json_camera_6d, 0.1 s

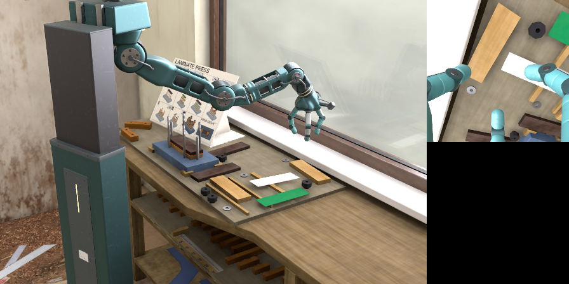R 341 -35 2077, 0 93 37, -91 16 -39, 74, tips 0 -46 152, 39 23 152, -39 23 152. Base. Camera 926, 0 -93 -37
{"arm": {"position": [0.341, -0.035, 2.077], "rotation": [0.424, 0.334, -0.842, -0.906, 0.160, -0.393], "gripper": 0.074, "thumb": [0.000, -0.046, 0.152], "index": [0.039, 0.023, 0.152], "middle": [-0.039, 0.023, 0.152]}, "base": [0.000, 0.000, 0.000]}

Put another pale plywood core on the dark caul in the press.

{"arm": {"position": [0.341, -0.016, 2.085], "rotation": [0.424, 0.334, -0.842, -0.905, 0.161, -0.393], "gripper": 0.075, "thumb": [0.000, -0.046, 0.152], "index": [0.039, 0.023, 0.153], "middle": [-0.040, 0.022, 0.152]}, "base": [0.000, 0.000, 0.000]}
